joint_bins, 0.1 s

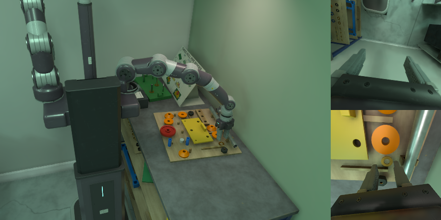R joints 111 76 12 43 -7 47 64, -160 -694 60, -9 0 -100, 15 -99 -2, 38. L joints 4 2 16 109 0 53 -4, 384 207 367, 0 0 -100, 0 100 0, 94. Torso joints 904. Base. Camera -1170 86 1082, 75 -31 -58, -33 -94 8

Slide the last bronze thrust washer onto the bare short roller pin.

128 131 127 126 128 128 128 102 128 128 128 128 128 128 128 255 128 128 128 128
